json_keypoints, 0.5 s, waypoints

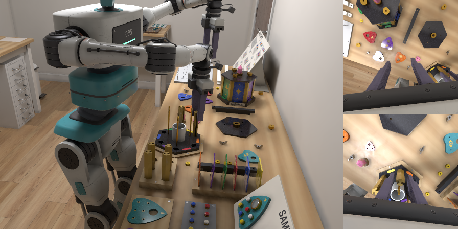R 398 97 115, 0 0 -100, 69 -72 0, 40. L 350 390 287, -1 0 -100, 69 -72 0, 61. Base. Camera 691 -968 683, -31 83 -46, 93 37 4
{"right": {"points": [398.0, 97.5, 235.1, 377.1, 118.8, 115.1, 418.5, 75.7, 115.1]}, "left": {"points": [350.9, 390.2, 407.2, 378.3, 360.8, 287.1, 322.1, 419.1, 287.3]}, "base": [0.0, 0.0, 0.000]}

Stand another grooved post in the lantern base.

{"right": {"points": [395.6, 71.3, 296.4, 383.5, 98.5, 176.4, 407.9, 44.0, 176.4]}, "left": {"points": [350.8, 390.0, 407.0, 378.2, 360.6, 286.9, 322.0, 419.0, 287.1]}}
